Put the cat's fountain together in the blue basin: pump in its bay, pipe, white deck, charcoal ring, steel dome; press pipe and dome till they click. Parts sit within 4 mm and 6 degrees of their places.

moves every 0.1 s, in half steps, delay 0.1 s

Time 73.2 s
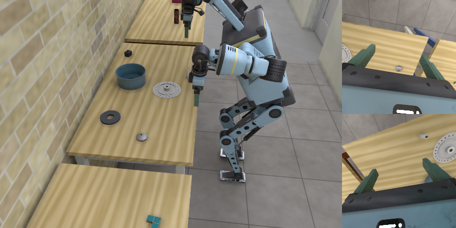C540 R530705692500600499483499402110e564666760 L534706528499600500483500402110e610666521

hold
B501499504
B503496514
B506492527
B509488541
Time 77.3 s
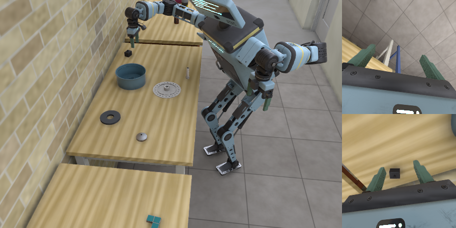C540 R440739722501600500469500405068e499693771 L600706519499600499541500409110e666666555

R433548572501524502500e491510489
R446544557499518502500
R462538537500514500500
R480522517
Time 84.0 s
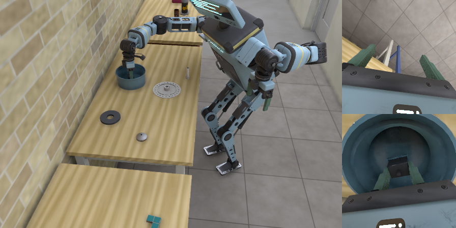C540 R440759650500600499523499403043e485700713 L600706519499600499541500409110e666666555

R500510500
R500510500
R500510500
R500500500
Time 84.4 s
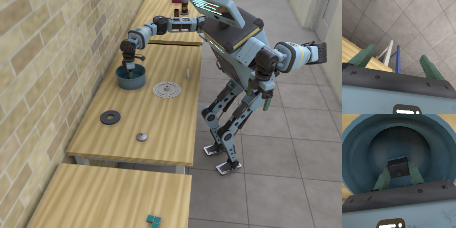C540 R440760650500600500523500403043e485701713 L600706519499600499541500409110e666666555

hold
hold
hold
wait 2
R500500500500500500514
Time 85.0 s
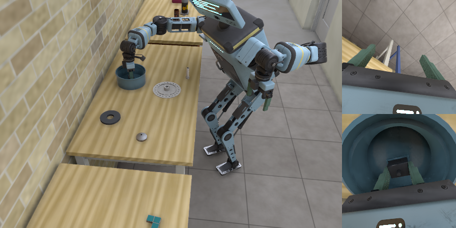C540 R441760650500600499523499403043e485701713 L600706519499600499541500409110e666666555

hold
hold
hold
R500496500
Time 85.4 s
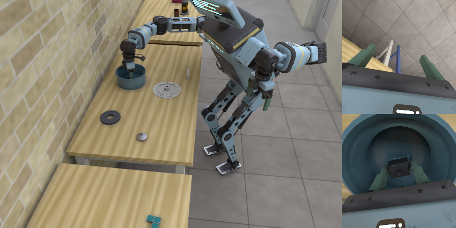C540 R441760650500600499523499403057e485701713 L600706519499600499541500409110e666666555

R500474500
R504448499
R525428501
R551424504
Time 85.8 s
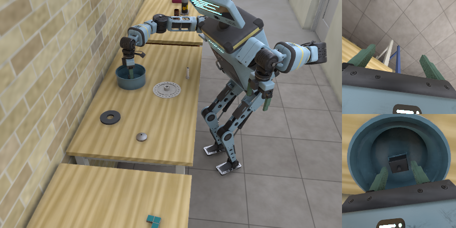C540 R441753650500600499523499403057e486698714 L600706519499600499541500409110e666666555

R575436507
R593454508500500500483
R604470509
R605478510e506474543
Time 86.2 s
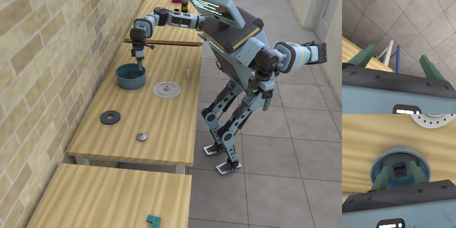C540 R458741652499600499524499403046e486691723 L600706519499600500541500409110e666666555

R607486511
R610490509
R610492509
R608494509e506480514
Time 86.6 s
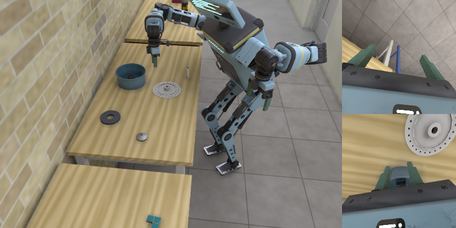C540 R481738654499600500524500403040e487686731 L600706519499600500541500409110e666666555

R610498509
R610500509
R610502509
R610504509e503484482
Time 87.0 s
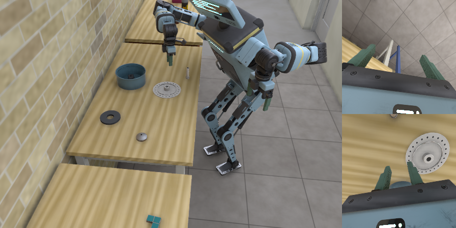C540 R507737657499600500523500403040e488682732 L600706519499600499541500409110e666666555

R608510509e503482474
R602520509e504484466
R577530508
R546532505498498499500
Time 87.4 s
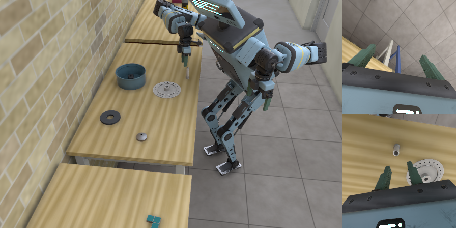C540 R526740659499600500524500403040e489679727 L600706519499600499541500409110e666666555

R520522502
R506508500
hold
hold
R499526504
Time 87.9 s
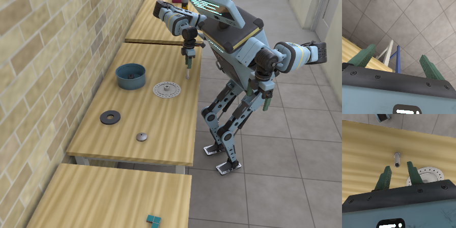C540 R530744659499600499524499403040e489680724 L600706519499600499541500409110e666666555

R500552508501500498500
R500568508
R499570504e493536488
R500556500
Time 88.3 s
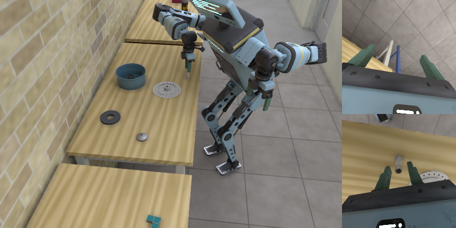C540 R530755660500600499524499403040e487688723 L600706519499600499541500409110e666666555

R500532500
R500514500
hold
hold
